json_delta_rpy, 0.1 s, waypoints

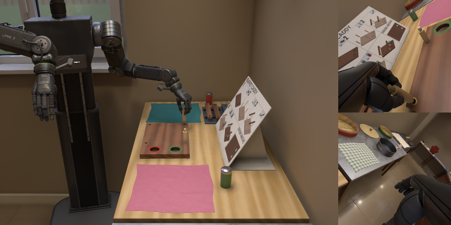R 571 13 328, 0 0 -100, 100 0 0, 81, tips 13 -10 103, 18 89 104, 3 90 105, -11 90 102, -24 88 86. L 103 539 89, 5 5 -100, -78 -62 -7, 11, tips 13 -27 104, 20 -51 105, 5 -50 105, -8 -36 47, -18 -35 43. Base. Camera 1558 217 700, -91 15 -38, 18 98 -2

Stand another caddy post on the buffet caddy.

{"right": {"position": {"x": -0.2, "y": -0.5, "z": 0.1}, "rotation": {"roll": 0.1, "pitch": 0.0, "yaw": 0.0}}, "left": {"position": {"x": -0.2, "y": -0.8, "z": -3.7}, "grip": 0.00, "thumb": {"thumb_x": 1.0, "thumb_y": -9.4, "thumb_z": -2.3}, "index": {"index_x": -1.1, "index_y": 5.9, "index_z": -1.8}, "middle": {"middle_x": -0.2, "middle_y": 4.6, "middle_z": -1.9}, "ring": {"ring_x": -0.1, "ring_y": 0.7, "ring_z": 0.5}, "little": {"little_x": 0.3, "little_y": 0.0, "little_z": -0.1}}, "base": {"forward": -0.3, "left": 0.1, "turn_left": -0.1}}
